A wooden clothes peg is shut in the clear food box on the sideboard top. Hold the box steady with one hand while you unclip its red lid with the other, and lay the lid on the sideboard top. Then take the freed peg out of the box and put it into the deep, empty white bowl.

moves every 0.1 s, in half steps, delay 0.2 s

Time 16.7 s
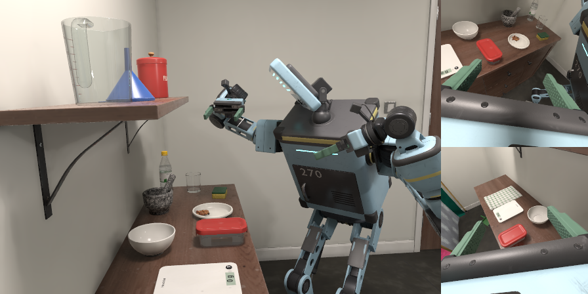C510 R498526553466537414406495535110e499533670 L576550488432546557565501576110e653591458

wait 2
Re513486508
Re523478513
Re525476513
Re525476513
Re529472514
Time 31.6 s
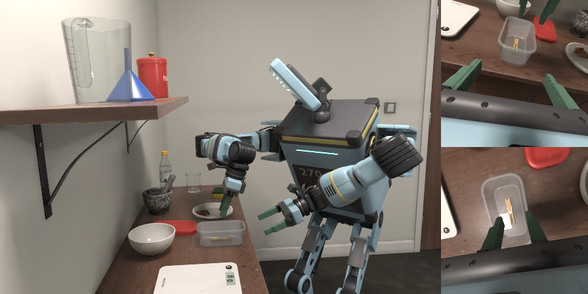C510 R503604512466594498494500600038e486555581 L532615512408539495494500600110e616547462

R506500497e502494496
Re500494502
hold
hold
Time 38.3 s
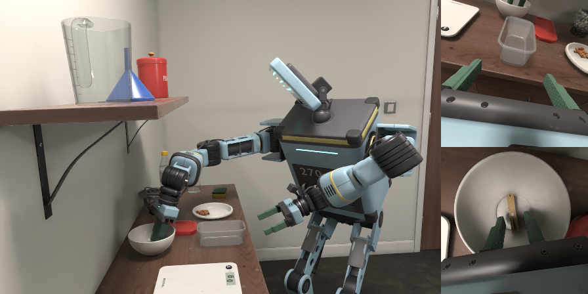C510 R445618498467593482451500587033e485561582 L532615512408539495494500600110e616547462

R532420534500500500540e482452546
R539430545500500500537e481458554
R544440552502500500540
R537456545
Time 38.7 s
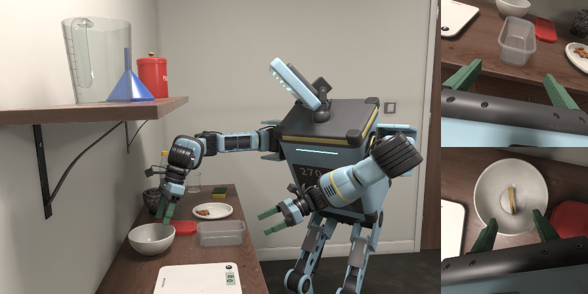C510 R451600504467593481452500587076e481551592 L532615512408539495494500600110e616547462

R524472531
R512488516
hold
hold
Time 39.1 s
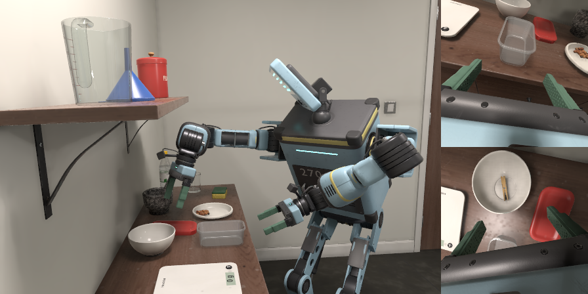C510 R458592512467593482452500587109e480548600 L532614512408539495494500600110e616547462

hold
hold
hold
hold
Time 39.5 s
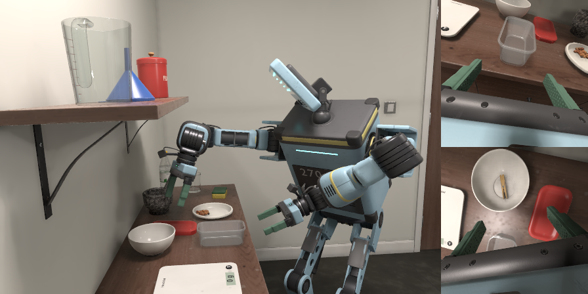C510 R458592513467593482452500588109e480548600 L532615512408539495494500600110e616547462

hold
hold
hold
hold
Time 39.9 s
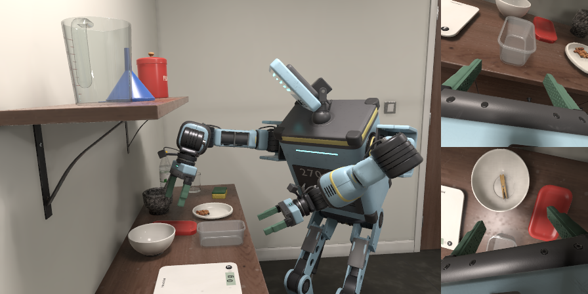C510 R458592513467593482452500588109e480548600 L532615512408539495494500600110e616547462

done
